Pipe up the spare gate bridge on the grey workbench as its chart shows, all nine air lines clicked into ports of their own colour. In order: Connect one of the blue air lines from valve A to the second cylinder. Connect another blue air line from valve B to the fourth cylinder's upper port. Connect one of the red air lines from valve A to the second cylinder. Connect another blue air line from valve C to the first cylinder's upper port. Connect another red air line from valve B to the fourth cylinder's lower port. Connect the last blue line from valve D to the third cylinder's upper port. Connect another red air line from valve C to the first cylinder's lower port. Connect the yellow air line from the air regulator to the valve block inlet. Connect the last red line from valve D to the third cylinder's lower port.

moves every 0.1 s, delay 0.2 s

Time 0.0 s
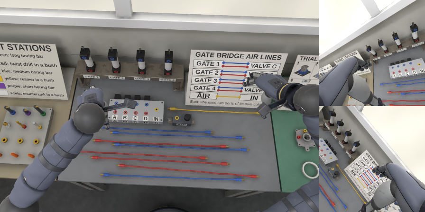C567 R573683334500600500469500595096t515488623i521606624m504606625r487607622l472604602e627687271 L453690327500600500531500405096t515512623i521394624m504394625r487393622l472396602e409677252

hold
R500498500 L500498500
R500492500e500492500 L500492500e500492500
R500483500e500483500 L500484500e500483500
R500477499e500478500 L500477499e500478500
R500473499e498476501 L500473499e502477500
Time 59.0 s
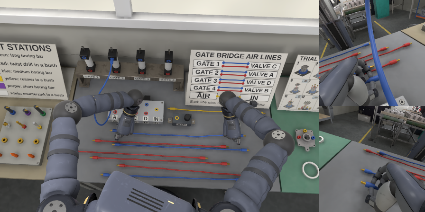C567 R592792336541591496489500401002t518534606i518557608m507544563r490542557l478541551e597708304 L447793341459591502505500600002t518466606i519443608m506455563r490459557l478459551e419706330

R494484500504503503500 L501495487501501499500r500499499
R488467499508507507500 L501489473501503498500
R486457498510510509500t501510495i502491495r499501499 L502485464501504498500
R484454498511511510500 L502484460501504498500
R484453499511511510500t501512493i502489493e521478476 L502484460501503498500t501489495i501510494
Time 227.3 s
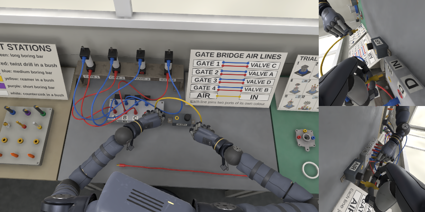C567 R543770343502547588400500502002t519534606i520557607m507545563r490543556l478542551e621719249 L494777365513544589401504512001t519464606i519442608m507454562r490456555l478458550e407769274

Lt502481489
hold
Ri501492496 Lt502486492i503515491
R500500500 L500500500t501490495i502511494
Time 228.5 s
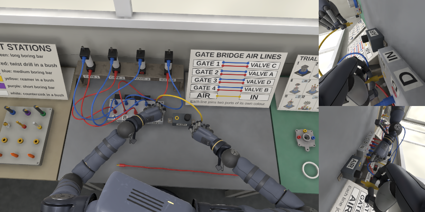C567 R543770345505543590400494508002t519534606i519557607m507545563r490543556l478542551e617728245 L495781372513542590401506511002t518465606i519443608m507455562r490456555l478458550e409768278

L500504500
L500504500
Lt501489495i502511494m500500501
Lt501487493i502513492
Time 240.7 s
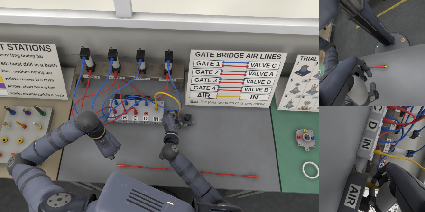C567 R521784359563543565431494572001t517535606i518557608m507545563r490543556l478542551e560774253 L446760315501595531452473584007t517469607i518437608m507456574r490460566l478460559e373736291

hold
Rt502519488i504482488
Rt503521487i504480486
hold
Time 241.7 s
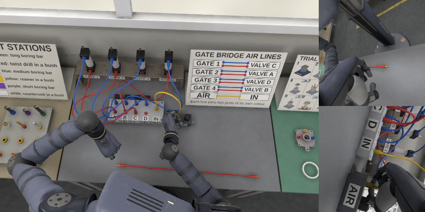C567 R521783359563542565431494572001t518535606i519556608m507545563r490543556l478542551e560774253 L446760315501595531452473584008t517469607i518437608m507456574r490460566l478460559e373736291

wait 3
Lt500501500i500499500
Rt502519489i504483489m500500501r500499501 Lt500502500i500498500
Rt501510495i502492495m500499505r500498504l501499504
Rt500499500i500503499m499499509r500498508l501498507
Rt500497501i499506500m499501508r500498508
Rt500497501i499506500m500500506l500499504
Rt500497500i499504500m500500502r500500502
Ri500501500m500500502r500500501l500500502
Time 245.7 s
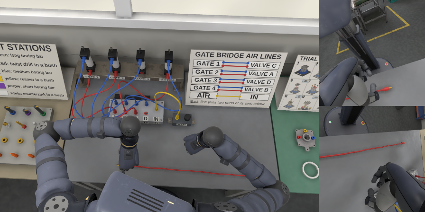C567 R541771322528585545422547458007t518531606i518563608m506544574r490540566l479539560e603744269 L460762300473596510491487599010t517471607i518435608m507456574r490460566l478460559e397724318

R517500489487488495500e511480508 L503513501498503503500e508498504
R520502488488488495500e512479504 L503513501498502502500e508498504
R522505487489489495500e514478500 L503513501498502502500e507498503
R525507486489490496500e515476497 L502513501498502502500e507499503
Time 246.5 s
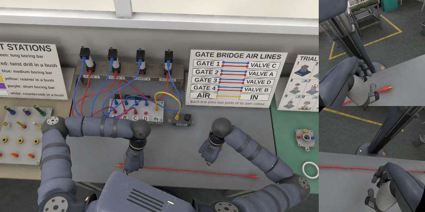C567 R559774310529593522451534420007t518531606i518563608m506544574r490540566l479539560e613726271 L462773300466594506499493600010t517471607i518435608m507456574r490460566l478460559e404722322

R529511485490491496500 L502513501499502502500e507501502
R529512485490491496500 L502514501499502502500e508504501
R529512485490490496500e506489494 L502514502498502501500
R528511485490490496500e505489496 L501513502498502501500
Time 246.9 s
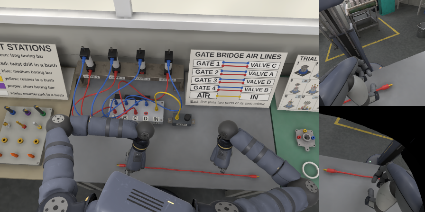C567 R572779303531594513466524409007t518531606i518563608m506544574r490540566l479539560e616723267 L463779301463593505503496600010t517471607i518435608m507456574r490460566l478460559e408722323

R529511486490490496500 L501511501499502502500
R529511485490490496500 L502510501499502502500
R527510486491491496500 L502510501
R524509487492492496500 L501509501499501501500
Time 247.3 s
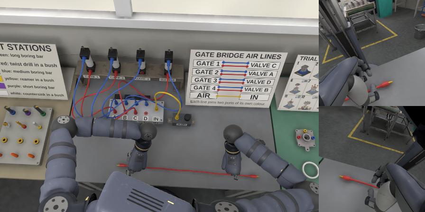C567 R585785297536593504481511402007t518531606i518563608m506544574r490540566l479539560e618719264 L463785301461592504506498600010t517471607i518435608m507456574r490460566l478460559e411725323

R516506491495494497500 L500506501
R506503496
hold
L500500500
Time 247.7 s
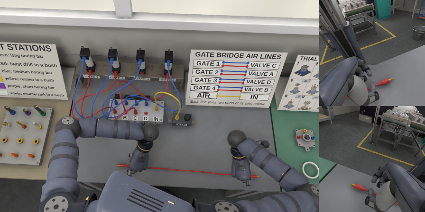C567 R595788291540592498493500400007t518531606i518563608m506544574r490540566l479539560e619718261 L464789302459591503507500600010t517471607i518435608m507456574r490460566l478460559e414727323

R500499501499500500500t500499500i500501500
R504502500t500498500i500502500 L496503500500501500500
R510507499 L490507501
R514511498t500498500 L485511501
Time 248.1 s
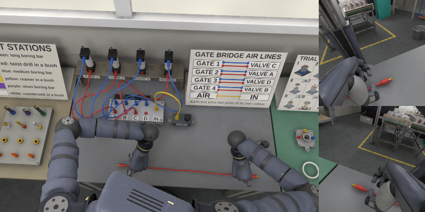C567 R596789291540591497494499400007t518531606i518563608m506544574r490540566l479539560e619718261 L464789302460591503507500600010t517471607i518435608m507456574r490460566l478460559e414727323

R516512499 L483512501
R513514499 L487514501
R506516499 L494516501
R501515500 L499515500
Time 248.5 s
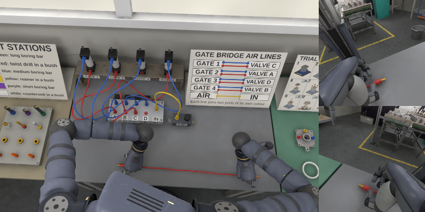C567 R602793291540591497493499400010t518529606i518564608m506544574r490540566l479539560e620718260 L457794302460591504508500600010t517471607i518435608m507456574r490460566l478460559e409727321

R499511500 L501511500
R500507500 L500507500
R500505500 L500505500
R499503500
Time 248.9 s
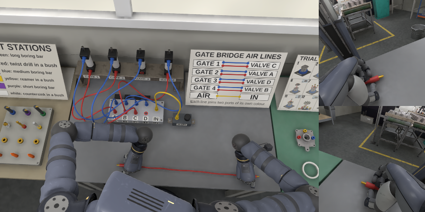C567 R603799290540591497494499400010t518529606i518565608m506544574r490540566l479539560e619720260 L457799302459591503508500600010t517471607i518435608m507456574r490460566l478460559e409730320

hold
L500502500
Ri499501500 Lt499501500i499499500
Rt499501500i499500500 Lt499500500i499500500
Rt499505500i500496500 Lt499495501i500504501
hold
Ri500496500 Li501504500
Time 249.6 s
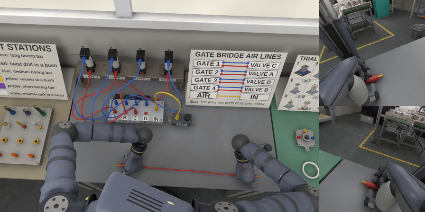C567 R603800291541591497494500400010t518529606i518564607m506544574r490540566l479539560e618721261 L457800302460591504508500600010t518471606i518436607m507456574r490460566l478460559e409730320

Ri500496501 Li501505500
Rt499502501i500496501 Li500505500
Rt500498500i500499500 Lt500499498i500503498r500500499
Rt501506497i502493496m500500499r500500499l500500499 Lt501491494i502509494m500500497r500500497l501500498
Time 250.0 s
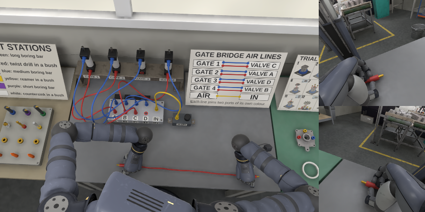C567 R603800290541591497494499400003t518533606i518560608m506544574r490540566l479539560e618721261 L457800302460591504508500600003t518466606i519440608m507456574r490460566l478460559e409730320

Rt502514492i503487491m500500497r500500497l500500497 Lt502483490i503515490
Rt502518490i504484489l501500497 Lt502483490i503516490m500500497r500500497l501500497
Ri502485490m500500497r500500497 Lt502482491i503517491m500500497r500500497
R500497499t502518490i503482490m500500497r500500497l501501498 L500497499m500500497r500500497l500500498
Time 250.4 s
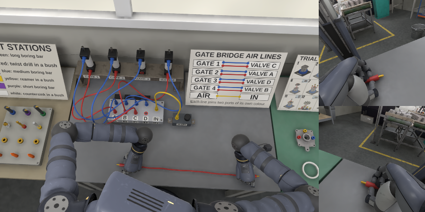C567 R603800291540591497494499400001t519535605i520558607m506544572r490540564l479539558e618721261 L457800302460591503508500600001t518465605i520442606m507456572r490460564l479460557e409731320

R499492500t501514493i503486493m500500497l500500498 L500492499t502482490i503517490m500500497r500500497l500500498
R498485501t500509495i501490495m500500497r500500497l500500498 L501486500t502484491i503515491m500500497r500500497l500499498
R497481500t500507496i502492496m500500497r500500497l500500498 L503481500t501488494i502511494m500500497l500499498
R498484499m500500497l500501498 L503484500t500492496i501507496m500500497r500499497l500499498
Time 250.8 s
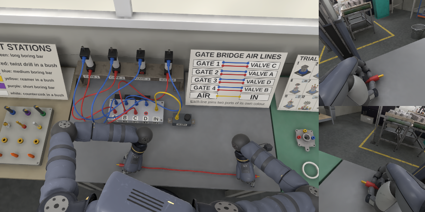C567 R602798291540591497494499400000t518535606i518558607m506544568r490540561l479540555e619720260 L457798302460591504508500600000t518465605i519443607m507456568r490460560l479460555e409730320

R499493500m500500497r500501497l500501498 L501493500m500500497l500499498
Lt501492496m500500497l500499498
Rm500501498l500501498 Lm500499498r499499499
Rr499501499
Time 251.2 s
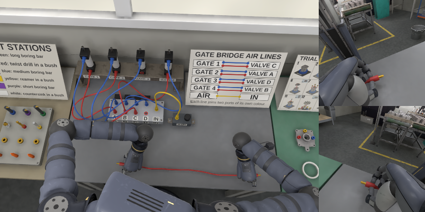C567 R602793290540591497494500400001t518535605i520558607m507544565r491541557l479541552e620718260 L458793302460591504508500600001t518465606i518442607m507456564r490459557l478459552e409727321

hold
R497490501502502502500 L500492504501503499500r500498499
R492475502506505505500t501508496r500502499 L500479511503507497500e501477510
R488463503509509507500t501509496i501491495 L500468516504511495500e501464514
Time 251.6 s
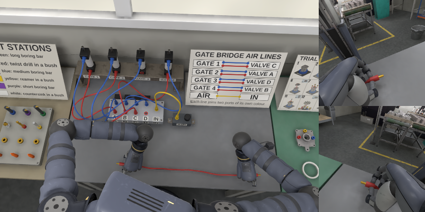C567 R602792291540592497493500400002t518535605i520558607m506545563r490542556l478541551e620718260 L458793302460591504509500600002t518465606i518442607m507455563r490458556l478458551e409727321

R487458504510511509500t501508496i500492495 L501462518505513494500e499459513
R486455505510511510500t502510495i501490494 L500460520505513494500e499456511
R486454505511511510500t502512494i502488494 L500460521505513494500e496460507
R484457505511511510500t502514492i503487492 L500460521505513494500e497456505
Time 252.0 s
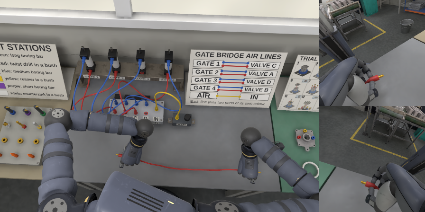C567 R596776293530595505479511403002t518535605i518558607m506545563r490543555l478541551e623708254 L458778310469594516525492596002t518465606i518442607m507455563r490457556l478458551e409714326

R481462506511511511500t502516491i503485491e502478483 L500460520505513494500e495459502
R474473508510511511500t502518489i502484489e501484489 L500460520505513494500e494458499
R466487511510511510500t502519489i504483489 L500460521505513494500e492457496
R460499514511511510500t502520489i504482489 L500461521506514494500
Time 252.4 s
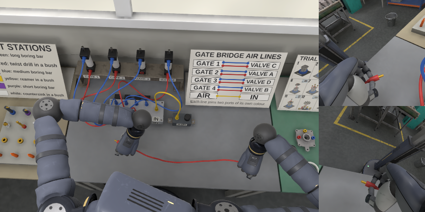C567 R588758296517597517461523411001t518535605i519557607m506545563r490543555l478541551e625697246 L459761320482594528542481589002t518465606i518442607m507455563r490457556l478458551e407696328

R456506516511510510500 L500460521506513494500e489464491
R453509516511510510500 L500460522505513494500e488462489
R452511515511511510500 L500461522505513494500
R453511515511511510500 L500465524505513494500
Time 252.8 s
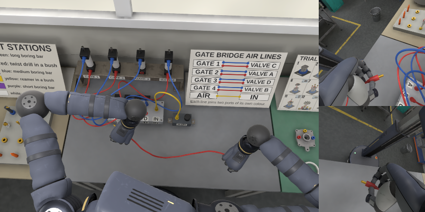C567 R569758302507595531444529422001t518536606i518557608m506545563r490543555l478541551e625698247 L460743329498592539557469576002t518465606i518442607m507455563r490457556l478458551e403679326

R453511515511510511500 L500472528506514494500
R452511516511510511500 L500482534506514493500
R452511515511511510500e493523519 L500492539506514493500t501491496i502509495
R452511516511511510500e491525521 L500498543506514494500
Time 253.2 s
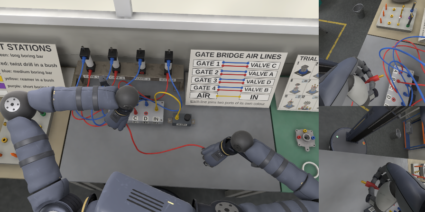C567 R549763309499589545428531437001t518536606i518557608m506545563r490543555l478541551e624705254 L460729341516588544568458560002t518465606i518442607m507455563r490457556l478458551e397670321

R452511516512510510500 L500502544506513494500t501489495i502511494
R452511515512510510500 L500504545506513493500t502487493i502513492
R452510514511510511500 L501504545506514493500t502485492i503514491
R452510515511511511500 L500504545506514493500t503483491i503516490
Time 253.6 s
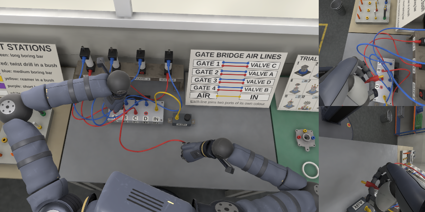C567 R528767316495580559415528455001t518536606i518557608m506545563r490543555l478541551e619717263 L461728360533582546573447542002t517465606i518442607m507455563r490457556l478458551e393673320

R452511515511511510500 L500504545506514493500t503481489i502517488
R453512515512511509500 L500509543506513493500i503517489
R453511515512511509500 L500517539506513493500
R452511515511511510500 L501528529505511494500t504482489
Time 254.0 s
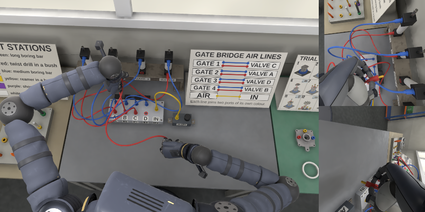C567 R507771323494569572406520473001t518535606i518557608m506545563r490543555l478541551e607737270 L462729380551574544574436521001t517465606i519443607m507455563r490457556l478458551e391678320

R452511516511510510500 L501539515504508496500
R459511523511510509500 L505544506503506497500
R468509532511510508500 L510545502502504498500
R481506541509508507500i504481487 L517542501t502481489i504518489
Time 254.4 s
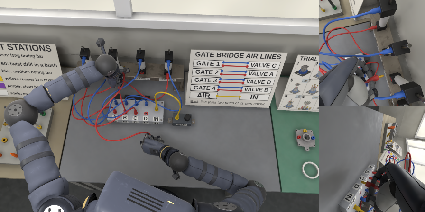C567 R487775331497557582401508491001t518535606i518557608m506545563r490543555l478541551e587758269 L462743390563567539571430506001t518465605i519443607m507455563r490457556l478458551e391687321

R494504548507506506500 L524540502
R501503550505504504500 L527536504501500500500
R503502549504504503500 L527533505t503482490i504517490
R502504541504504503500 L521525508t503480488i504519488
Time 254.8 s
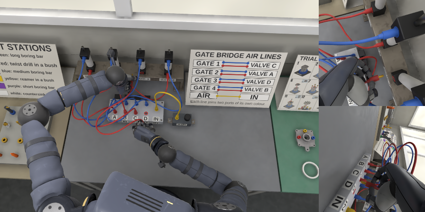C567 R480777350502547588400499503001t518535606i519557608m506545563r490543555l478541551e573765270 L470761391565566538571429503001t517465606i519443607m507455563r490457556l478458551e396696324

R502508531503503503500 L514517513
R501508518 L508509511
R501503507t502516491i503484491m500500499l500501500 L504502505t502482489i503517489
R500500501501500500500t501511494i502488494m500501498l500501499 Lt502484491i503516491
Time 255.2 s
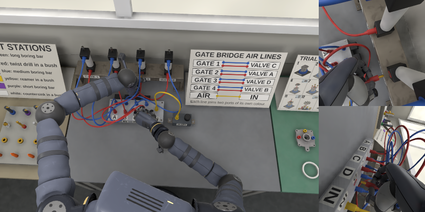C567 R481779366504543590400494507001t518535606i519557608m506545563r490543555l478541551e568765276 L478770396565566539571429503001t518465606i519443607m507455563r490457556l478458551e406703328

R500500499t501509495i502490495m500501499 Lt502488494i502512494m500499499r500499499l500499499
Lt501491495i501510495
Rt501510495m500500501l500500501
Lt501490495l500501500
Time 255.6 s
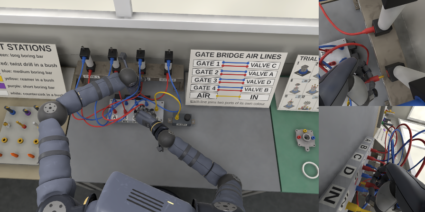C567 R481779367504542591400494507002t517535606i520557608m506546562r490543555l478542550e567765276 L479770396565566539571429502002t517465606i519443608m507455562r490456555l478458550e408703328

L500500500
hold
R500502499 L499499502
R501505499 L498499505500499499500m500501501r500501501l501500501
